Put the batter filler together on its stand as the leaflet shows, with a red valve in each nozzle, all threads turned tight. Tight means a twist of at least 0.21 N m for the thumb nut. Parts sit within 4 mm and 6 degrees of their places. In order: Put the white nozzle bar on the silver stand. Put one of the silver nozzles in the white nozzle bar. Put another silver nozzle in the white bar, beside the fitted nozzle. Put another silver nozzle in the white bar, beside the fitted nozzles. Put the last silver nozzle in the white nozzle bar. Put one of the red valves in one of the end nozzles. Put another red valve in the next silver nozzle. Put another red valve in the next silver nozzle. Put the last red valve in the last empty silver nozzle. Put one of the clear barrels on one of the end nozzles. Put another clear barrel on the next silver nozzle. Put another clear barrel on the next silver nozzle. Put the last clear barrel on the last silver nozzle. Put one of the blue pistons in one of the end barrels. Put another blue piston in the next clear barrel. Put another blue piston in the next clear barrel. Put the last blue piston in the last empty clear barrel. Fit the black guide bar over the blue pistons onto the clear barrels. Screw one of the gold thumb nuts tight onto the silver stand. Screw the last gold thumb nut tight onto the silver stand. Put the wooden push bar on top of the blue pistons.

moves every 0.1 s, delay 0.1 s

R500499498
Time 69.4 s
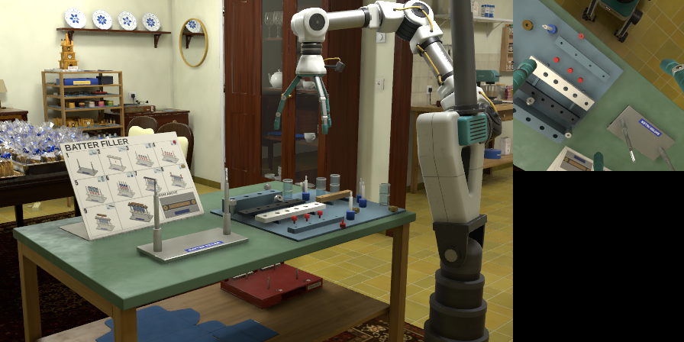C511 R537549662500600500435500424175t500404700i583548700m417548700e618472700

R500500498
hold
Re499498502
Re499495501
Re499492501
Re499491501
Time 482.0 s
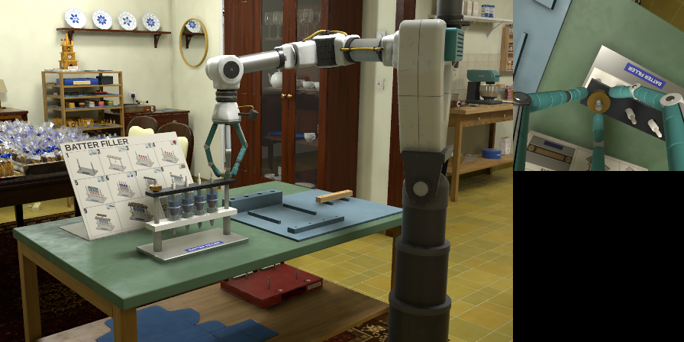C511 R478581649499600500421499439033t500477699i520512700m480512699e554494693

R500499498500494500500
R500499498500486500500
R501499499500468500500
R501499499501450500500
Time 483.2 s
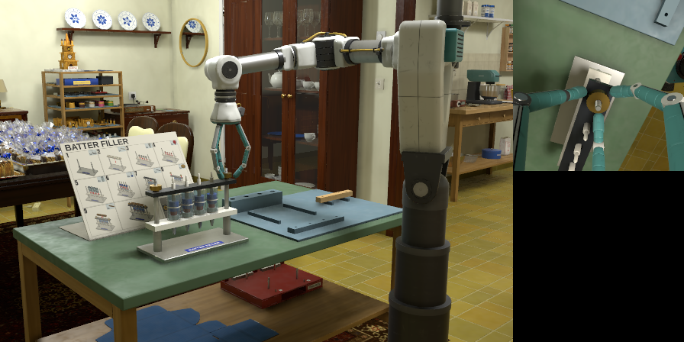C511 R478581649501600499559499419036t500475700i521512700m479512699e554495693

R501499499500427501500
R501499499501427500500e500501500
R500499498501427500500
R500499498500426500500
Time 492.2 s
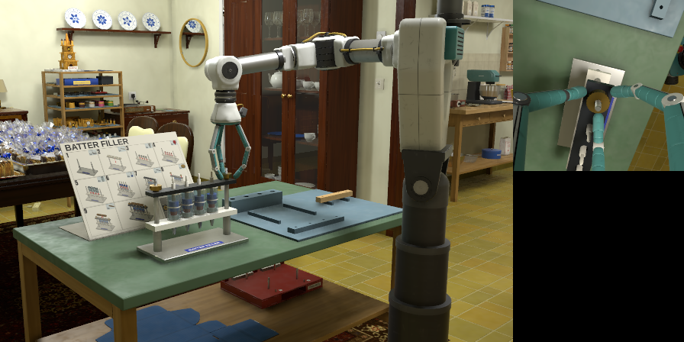C511 R478581649501600499551499414037t500475699i521513700m478512699e554495693

R501498498500424500500
R500499498501425500500
R500499498501425500500e499500499
R500499499500425500500
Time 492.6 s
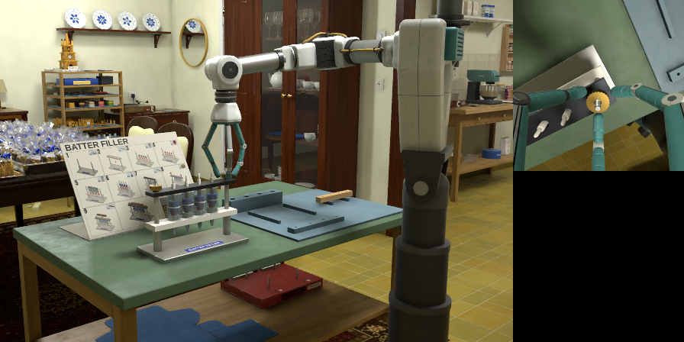C511 R478581649501600500598499479037t500475699i521513700m478512699e554496693

R501499499500424500500
R501499499500424500500
R501499499500424501500
R501499499500425501500e501499501
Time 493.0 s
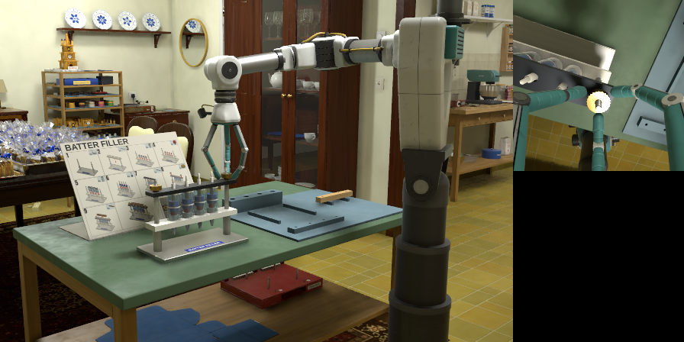C511 R478581649501600500582499557037t500475699i521513700m478512699e553496693

R501499498500425500500
R501499498500425500500
R500499498500424500500
R500499498500424500500
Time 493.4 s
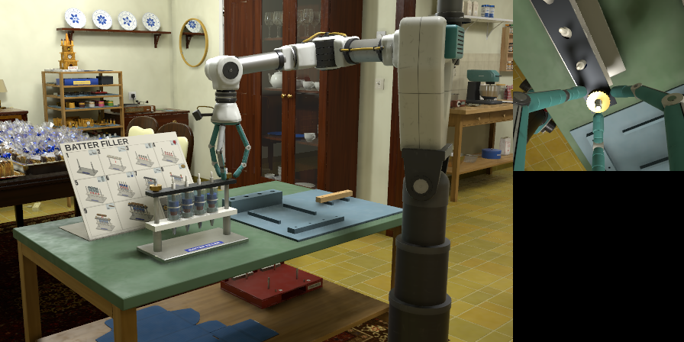C511 R478581649500600500514500599037t500475699i521513700m478512699e553495693

R501498499500424500500
R501498499500425500500
R501499499500425500500
R501499498500425500500
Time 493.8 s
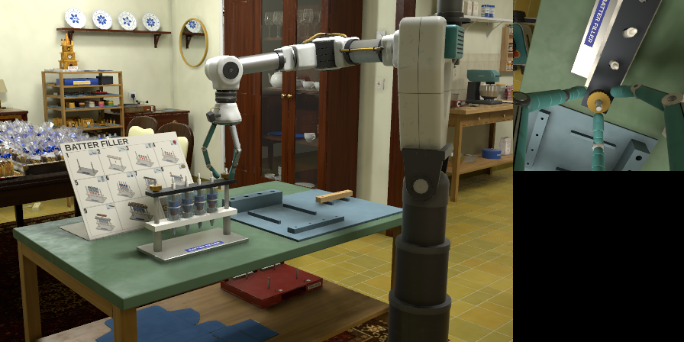C511 R478581649500600500437500578037t500475699i521513700m478512699e554496693

R501499498500424500500e501499501
R500499498500428500500
R500498499500447500500
hold
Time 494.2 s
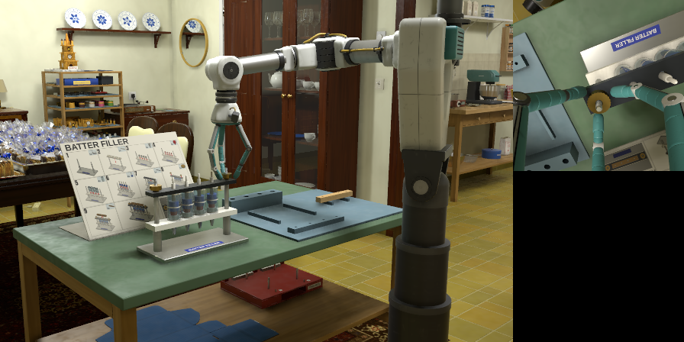C511 R478581649500600500400500508037t500475699i521513700m478512699e554496693

hold
R501499498500496500500
hold
hold
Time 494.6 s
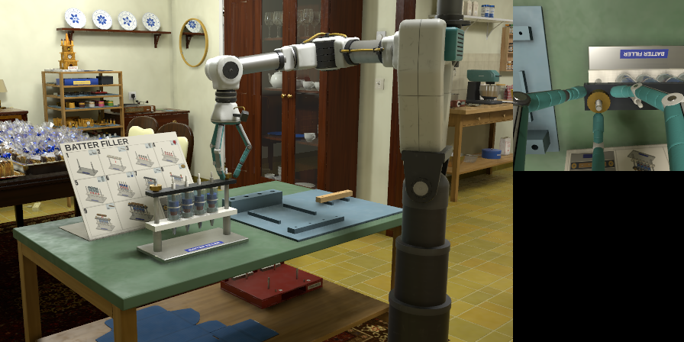C511 R478581649500600500402500482037t500475699i521513700m478512699e554496693

Rt500503500i497498500m502499500
R500499499t500505500i495497500m504498500
Rt500505500
Rt500505500i495497500m504498500
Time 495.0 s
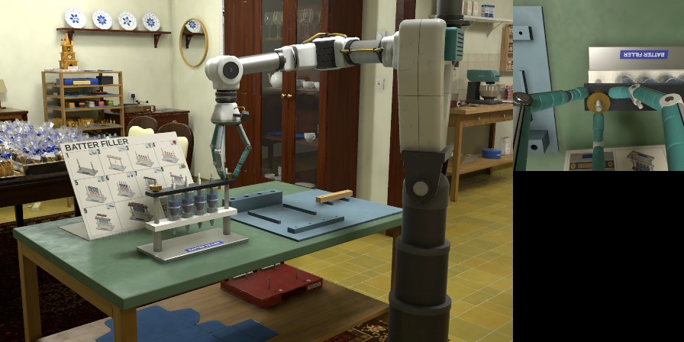C511 R478581649500600500402500481030t500479699i518511700m481511699e554496693

Rt500501500i499499500m504498500
Rt500501500i498499499m501500500
Rt500507497i490494496m508495497
Rt500514495i483490493m515491494
R501499498500504500500t500513496i484491494
R501499498500522500500t500511497
R501498499500544500500
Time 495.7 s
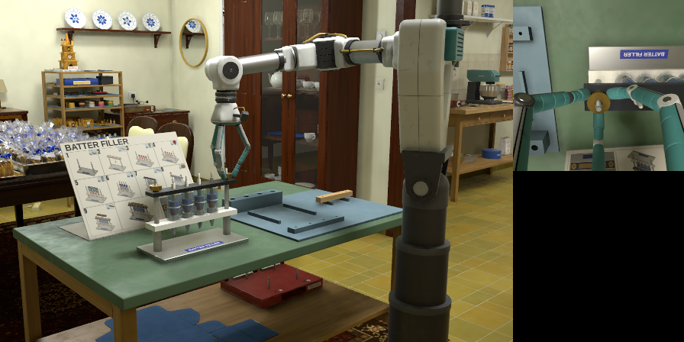C511 R478581649500600500401500483025t500482699i516509699m483510699e554496693

R500499499501562500500
R501499499501571500500i484493495m513491495
R501499498501574500500
R501498498500575500500e500498500
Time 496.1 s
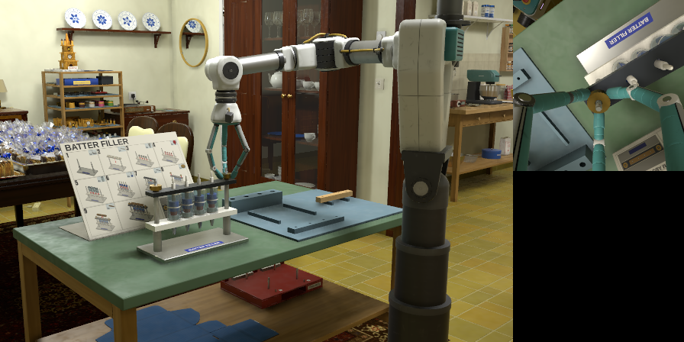C511 R478581649500600500411500545025t500482699i517509699m484510699e554496693

R501499499500575500500t500511497i483492494m513490495
R500498499500575500500
R501499499500575500500
R501499499500575500500
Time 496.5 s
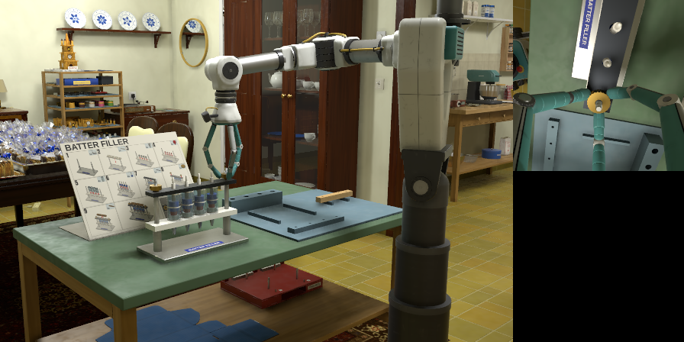C511 R478581649500600500471500596025t500482699i517509699m484510699e554495693

R501499499500575500500
R501499499500575500500
R501499499501575500500e500498500
R501499499501575500500i483493494
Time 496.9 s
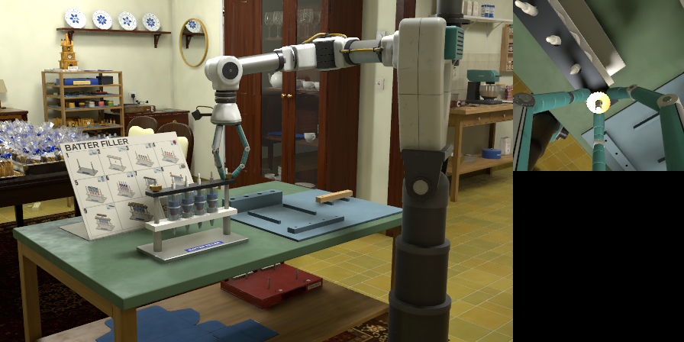C511 R478581649500600500550500587025t500482699i517509699m484510699e554496693

R501498498500575500500
R501498498500576500500t500514496i481492494m515489494
R501498499500576500500t500512497i483493495m513490495
R501499498500575500500i484494495m512491495
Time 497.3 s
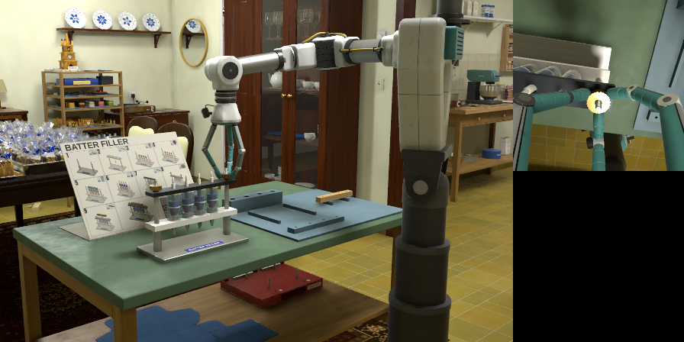C511 R478581649500600500597500523024t500481699i516509699m484509699e554495693

R501499498500575500500e500499500
R501499498500575500500t500511496
R501499498500575500500
R501499498500575500500i485493495
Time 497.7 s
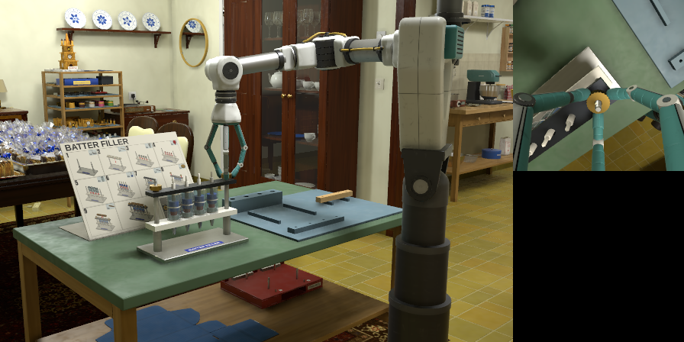C511 R478581649500600500583500445025t500481699i516510699m483509699e554495693

R501498498500575500500t500511497
R501498498500575500500
R500499498500575500500m513491495e500499500
R500499498500575500500
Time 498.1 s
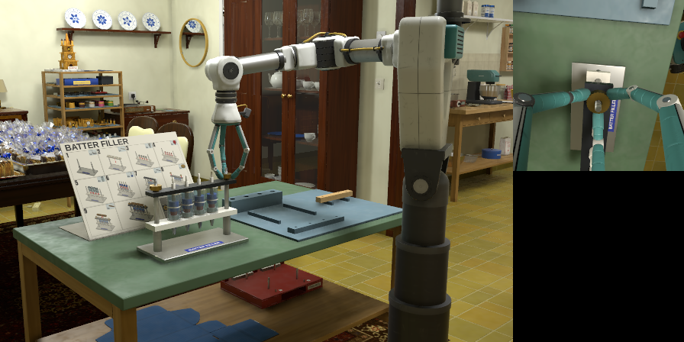C511 R478581649500600500517500401025t500481699i516510699m483509699e554495693

R500498498500575500500
R501498499500572500500
R501498499500553500500
hold
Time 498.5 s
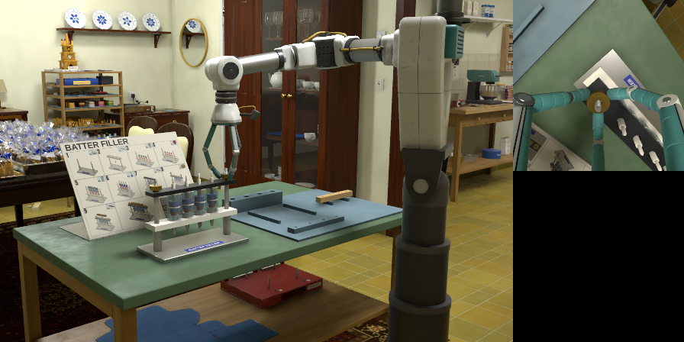C511 R478581649500600500441500419025t500481699i516510699m483509699e554495693

R500499499500513500500
hold
hold
hold
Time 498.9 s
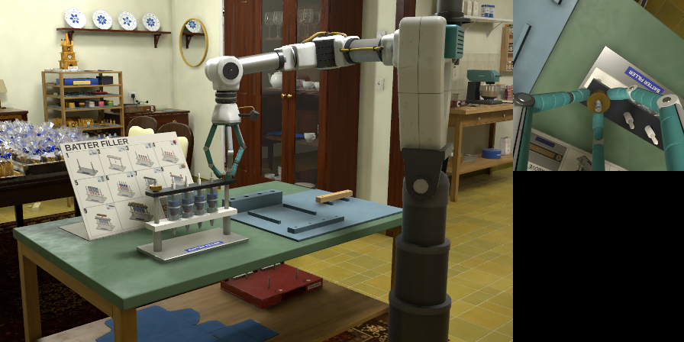C511 R478581649500600500428500431025t500482699i516510699m483509699e554495693

Rt500508498i489494497m510493497
Rt500503499i496498499m503498499
Rt500499500i500501500m499500500
Rt500499500i501501500m499500500
Rt500498500i501501500m498501500
Rt500498500i501501500m498501500
R501498498t500497500i502501500m497501500
Rt500498500m499501500
Ri502501500m499501500
Rt500499500
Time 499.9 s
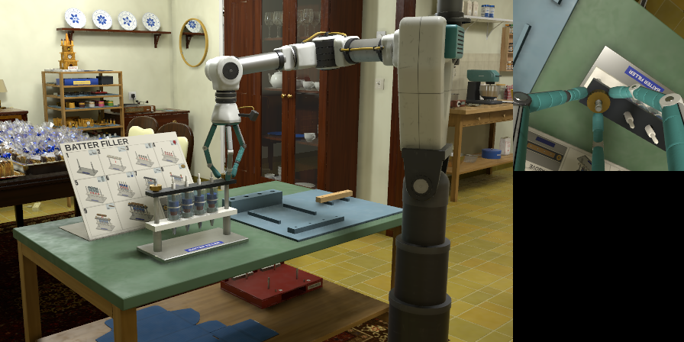C511 R478581649500600500428500431034t500477699i520512700m480511699e554495693

R501499499500499500500m499501500
R501499499500494500500
R501499499500486500500
R500499498500468500500t500499500
R500499498500450500500e500499500
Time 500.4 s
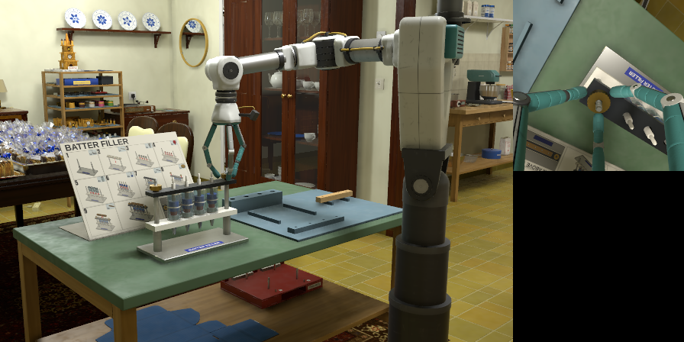C511 R478581649500600500432500427036t500476699i521512700m479512699e554495693

R500499498500436500500
R500499498500430500500
R501499499500428500500
R501499499500427500500
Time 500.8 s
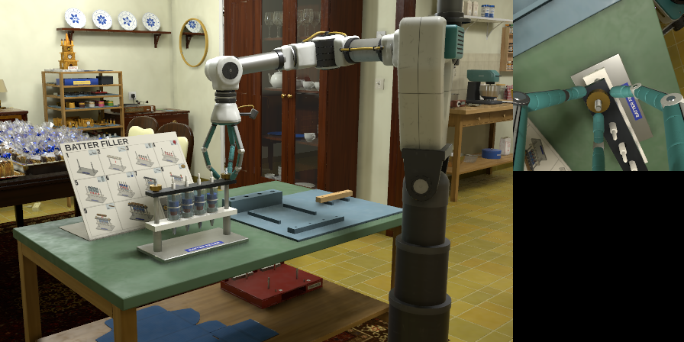C511 R478581649500600500484500401036t500475699i521512700m479512699e554495693

R501499499500427501500
R501499498500427501500
R501499498500427501500
R500499498500427500500e500499500
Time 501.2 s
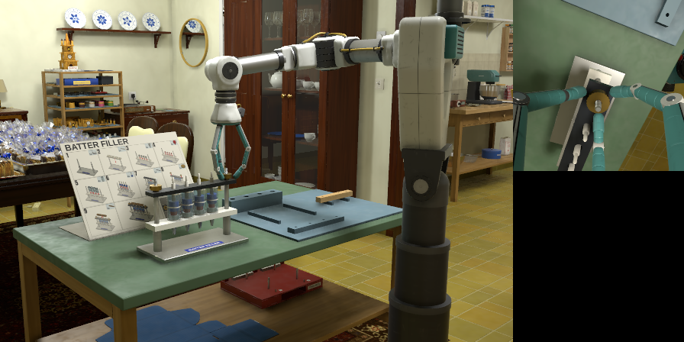C511 R478581649500600499559499420036t500475699i521512700m479512699e554495693

R500499499501427500500
R500499499501427500500
R500498498500427500500
R501498498500427500500
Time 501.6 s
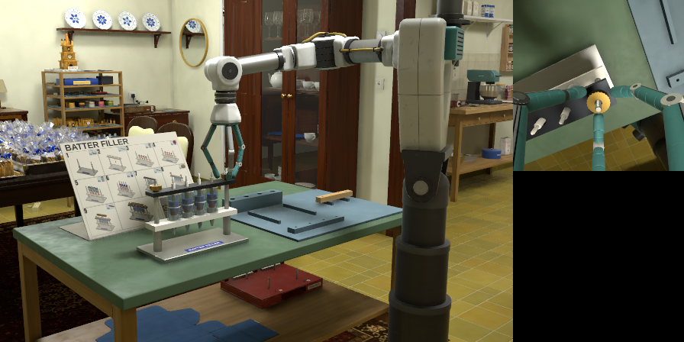C511 R478581649501600500599499486036t500475699i521512700m479512699e553495693

R501499499500427500500
R501499499500427500500
R501499499500427500500e503500502
R501499498500426500500
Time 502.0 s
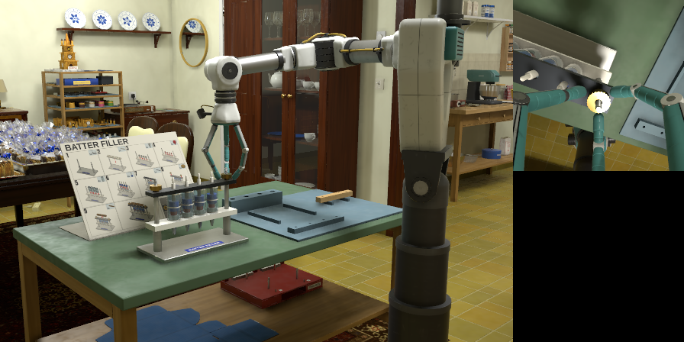C511 R478581649501600500579499561036t500475699i521512700m479512699e553496693

R501499498500426500500
R500499498500427500500
R500499499500427500500
R501499499500427500500
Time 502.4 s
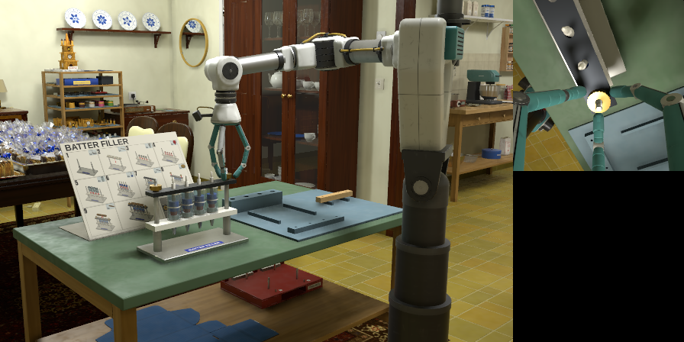C511 R478581649500600501512499599036t500475699i521512700m479512699e553496693

R501499499500427500500e503499502
R501499499500427500500
R501498498500427500500
R500499498500427500500
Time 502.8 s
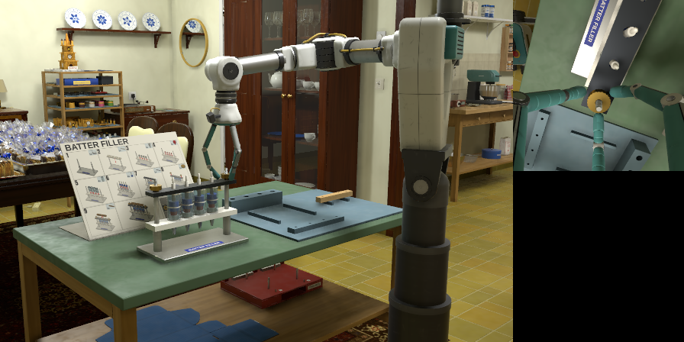C511 R478581649500600500438500578036t500475699i521512700m479512699e554496693

R500499498500427500500
R500499499500430500500
R501499499500449500500
R501498499500470500500
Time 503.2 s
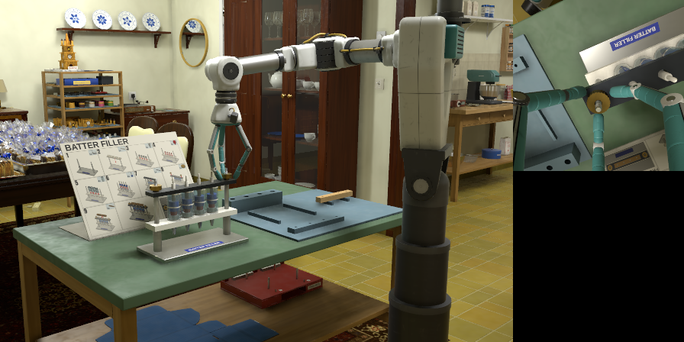C511 R478581649500600500401500511036t500475699i521512700m479512699e554496693

hold
hold
hold
hold
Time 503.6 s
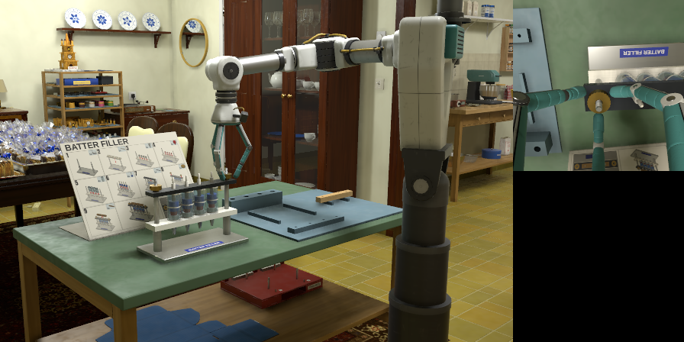C511 R478581649500600500401500485036t500475699i521512700m479512699e554496693

Rt500502500i497498499m502499500
Rt500504500i495497499m504498500
Ri495497500
Rt500504500m504498500
Rt500504500i501500500m504498500
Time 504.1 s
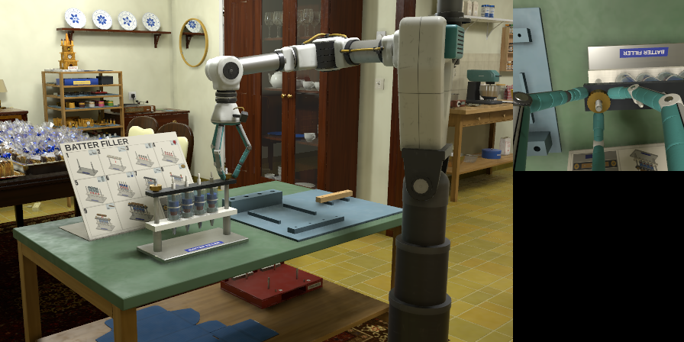C511 R478581649500600500401500485029t500478699i517510699m482511699e554496693

Rt500504500m500499500
Rt500506498i490494496m508495497
Rt500518493i473485489m525485489
R500499498500504500500t500525490i466480484m534481484
R500499498500523500500t500528488i463478481m538479481
R500499498500545500500t500529488i462477480m538479480e500499500
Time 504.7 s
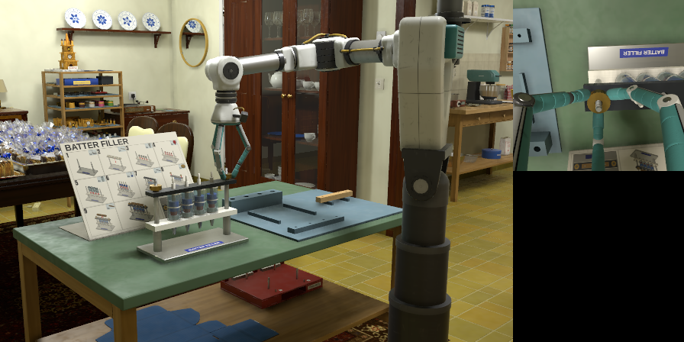C511 R478581649500600500401500485023t500483698i515509699m484509699e554496693

R500499498500563500500i461478480m538477480
R500499498500572500500t500529488i459478479m538475479
R500499498500575500500t500530487i457478478
R500499498500576500500t500531487i457478477m539474478
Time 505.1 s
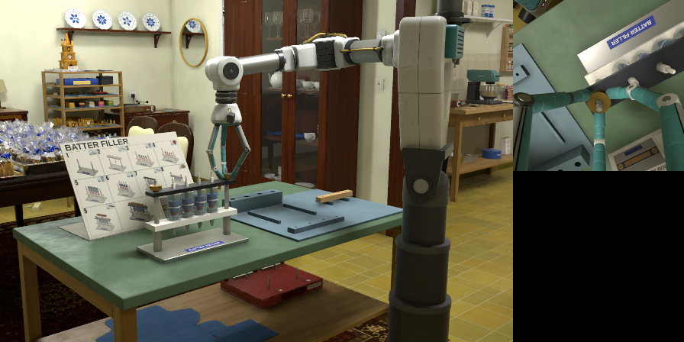C511 R478581649500600500408500540022t500483698i516508699m485510698e554496693

R500499498500576500500t500532487i456477477m541474477e500499500
R500499499500577500500t500536484i452474473m545472473
R500498499500577500500t500538483i450472470m548470470
R501499499500577500500t500538482i449472469m549470469
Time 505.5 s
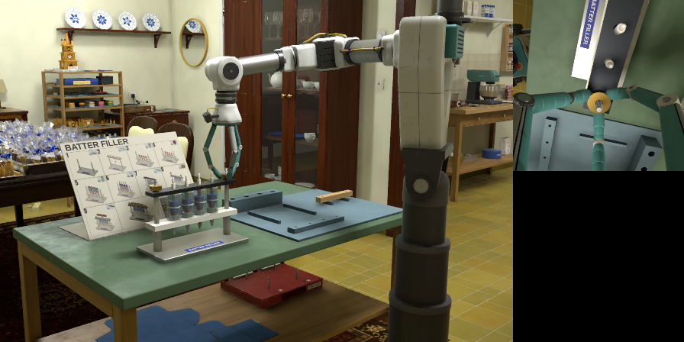C511 R478581649500600500467500595022t500483698i516509699m485509698e554496693

R501499499500577500500
R501499499500576500500
R501498499500576499500e500499500
R501498499500576499500
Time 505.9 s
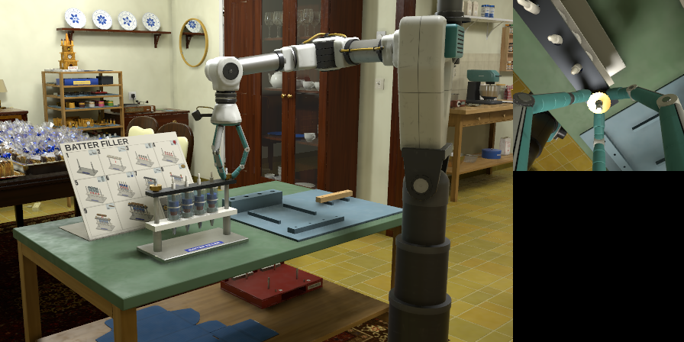C511 R478581649500600500548500588022t500483697i516509699m485510698e554496693

R501499499500577500500
R501499499500577500500i448473468m548469469
R501498499500577500500
R501498499500577500500e501500501
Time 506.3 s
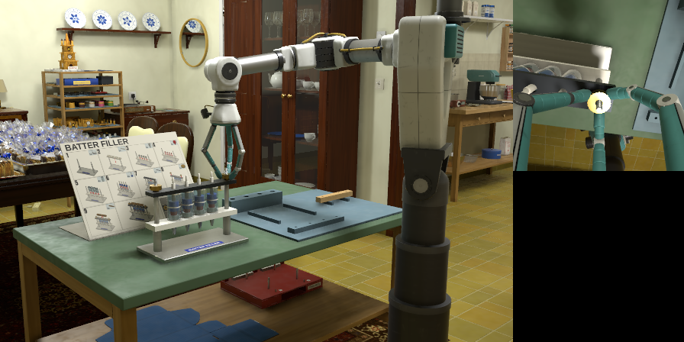C511 R477582649500600500597500524022t500483697i516508699m485510698e553496693

R501498498500577500500
R502498498500573500500
R502498498500553500500
R501498498500531500500
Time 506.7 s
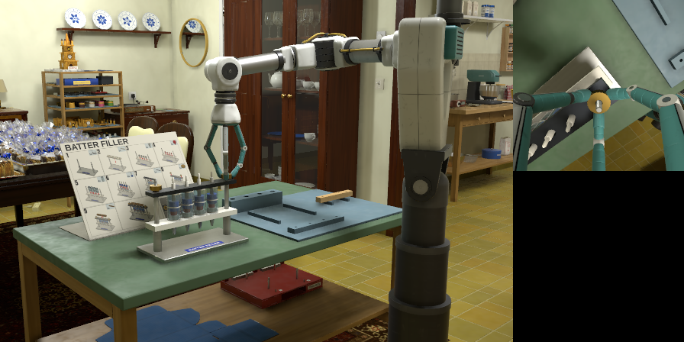C511 R477582649500600500583500444022t500483698i515509699m485509698e554496693

hold
hold
hold
Ri447474468m548468469
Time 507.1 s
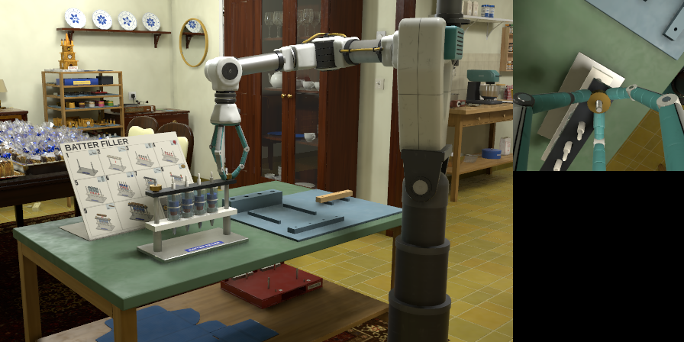C511 R477582649500600500565499424022t500483697i516508699m485510698e554496693

R501498498500502500500
R501498498500513500500
R501498498500526500500
R501498498500536500500e500498500
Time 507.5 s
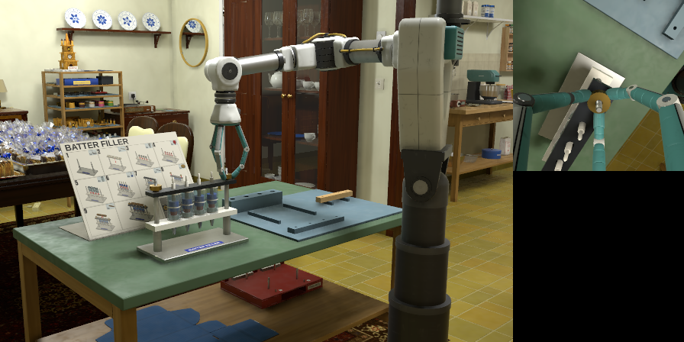C511 R477582649500600499563499422022t500483697i516509699m485510698e554496693

R501498498500539500500
R501498498500530500500m547467469
Ri446476468m546466469
Ri444479468m543464470
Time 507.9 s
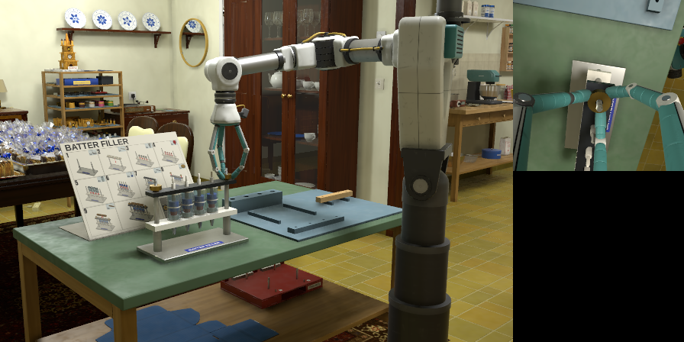C511 R477582649500600499530499405022t500483698i518506699m488511698e554495693

hold
Ri443480468m542463470
hold
R502498498501501500500i443481468m543462469
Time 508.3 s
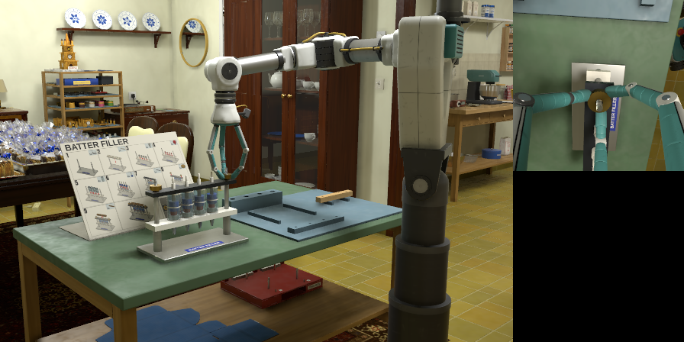C511 R477582649500600499524499403022t500483698i518506699m488511698e554495693

R502498498501505500500
R502498498501509500500
R502498498500509500500
Rt500538483i443481468m543461469
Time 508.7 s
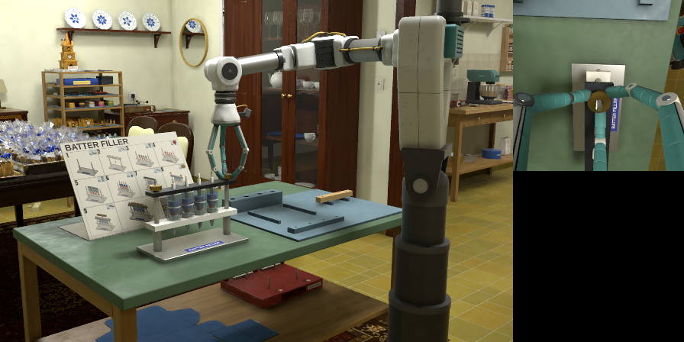C511 R477582649500600500521500402022t500483698i517507699m487511698e553495693

hold
hold
Ri443482468m543460468
hold
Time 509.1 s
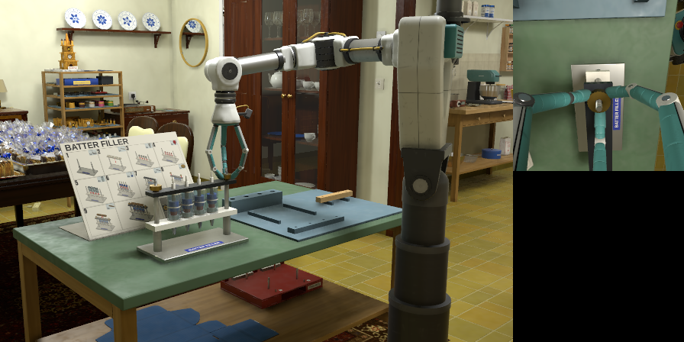C511 R477582649500600499516499401022t500483698i517507699m487510698e554495693

Rt500529488i458481479m536474479
Rt500510497i484495495m512489495
Rt500499500i501500500m500501500
Rt500499500i501501500m499500500
Rt500499500i501502500m499501500
R501499499t500499500i501502500m499500500
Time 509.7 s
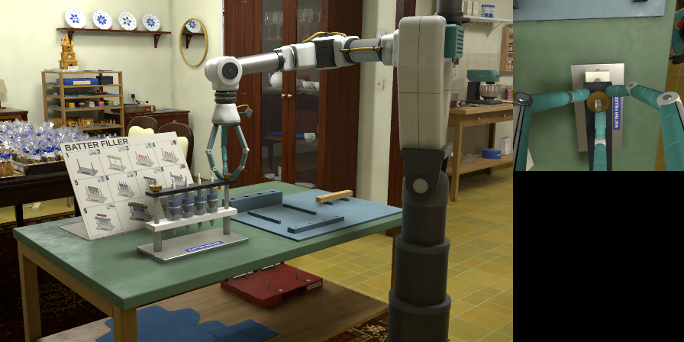C511 R478581649500600499516499401027t500480698i519507699m485512699e554495693

Rm499500500
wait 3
R500485498
R501471499
R503458502500499500500
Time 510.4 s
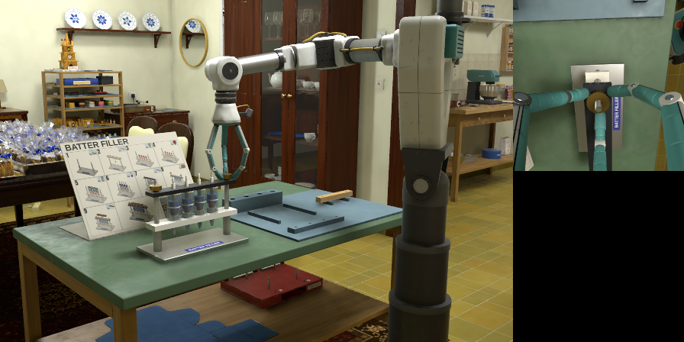C511 R478581649500600499516499401029t500479698i520509699m483512699e554495693

R509457507500497500500t500498500i502502500m497501500
R519469518500495500500t500498501i502503500m496501500
R530485530500494500500t500497501i502503500m496501500
R540501541500493500500m497500500
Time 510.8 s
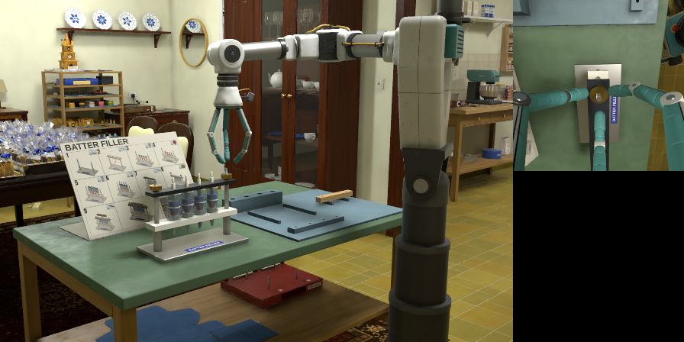C511 R480569651500600499518499402033t500477698i521510699m481513699e557489695

R546512548500492500500t500497500i501502500
R549518551500492500500
R550520552501492500500m498500500e560508526
R550520552501492500500e561507522
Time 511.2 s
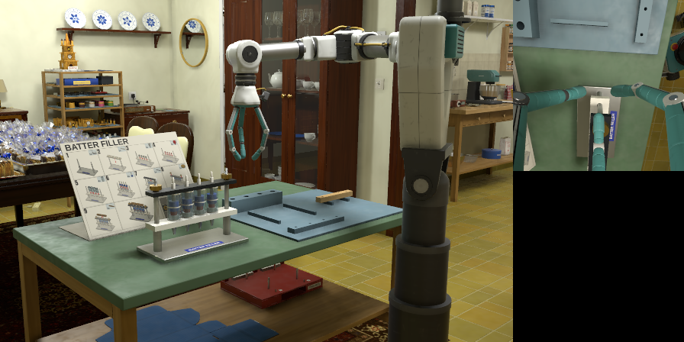C511 R493571665500600499526499403039t500474699i523513699m478513699e573491704

R550520552501491499500t500499500i501501500m499501500e560506518
R550520552500491499500e562509515
R550520552500492499500t500499500i501501500m499501500e562508512
R551521553500492500500e559508508
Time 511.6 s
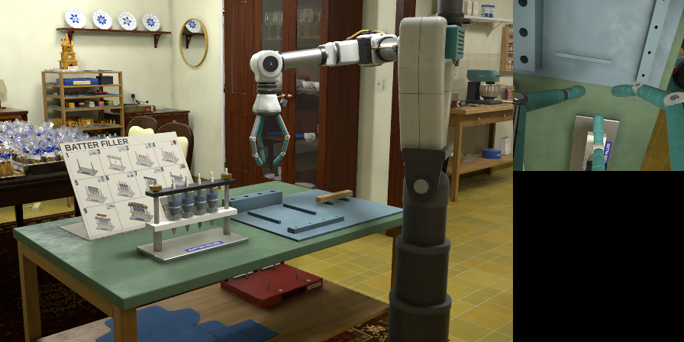C511 R508578682500600500535500406041t500473699i523514699m477514699e592493711

R550521552500492500500t500499500i501500500
R550520552500492500500
R550520552501492500500t500498500i501501500m499500500
R550520553501492500500
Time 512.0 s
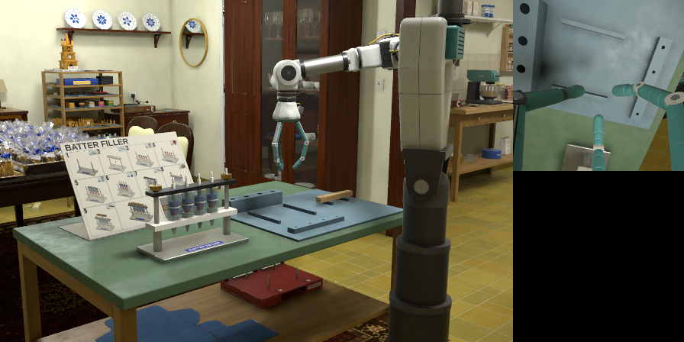C511 R524585699500600499543499410043t500472699i524514699m476514699e610495713

R551520553501492500500i501501500m499501500
R550520553501492500500m499501500
R551520552500492499500t500499500i501500500m499501500
R550520552500492500500i501500500
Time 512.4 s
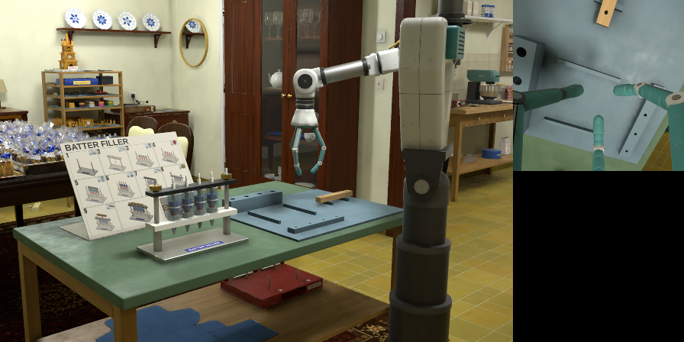C511 R540591716500600499551499414046t500470699i525515699m475515699e626497712

R550520552500492500500i502501500m499501500
R550520553501492500500
R550521552501492500500t500499500m499500500
R546523549501492500500m499500500
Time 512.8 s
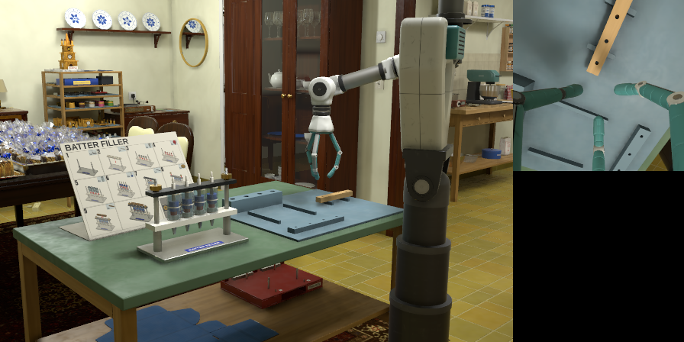C511 R555598733500600499558499419048t500470699i527516699m474516699e637498710

R541526543501492500500
R529528529
R516528515
R506520504
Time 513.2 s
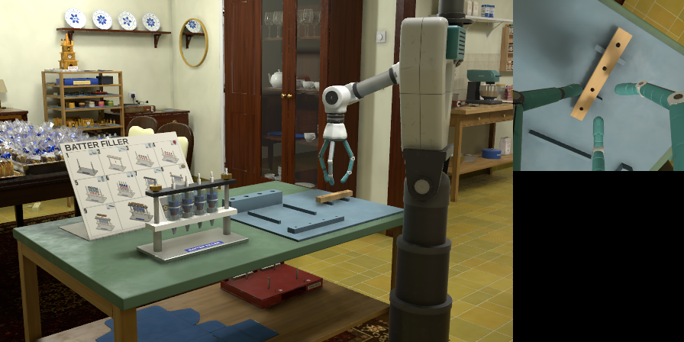C511 R568607748500600499565499424050t500469699i527516699m473516699e641499709

hold
hold
hold
hold
